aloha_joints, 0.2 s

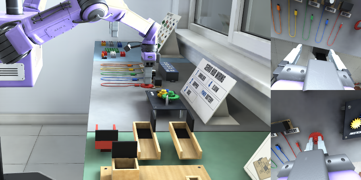R joints 122 6 47 73 -22 -81 73, 570 -41 56, 1 0 -100, -7 -100 0, 17. L joints 170 20 20 105 3 -87 50, 450 207 217, 0 0 -100, 0 -100 0, 94. Torso joints 554. Base. Camera 283 -1364 419, 17 94 -29, 99 -16 4
[2.961, 0.341, 0.355, 1.827, 0.045, -1.520, 0.878, 1.00, 2.123, 0.106, 0.824, 1.266, -0.388, -1.418, 1.268, 0.18, 0.554, 0.000, 0.000, 0.000]

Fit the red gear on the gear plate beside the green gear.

[2.959, 0.340, 0.356, 1.827, 0.045, -1.518, 0.878, 1.00, 2.183, 0.239, 0.822, 1.324, -0.380, -1.494, 1.248, 0.01, 0.554, 0.000, 0.000, 0.000]
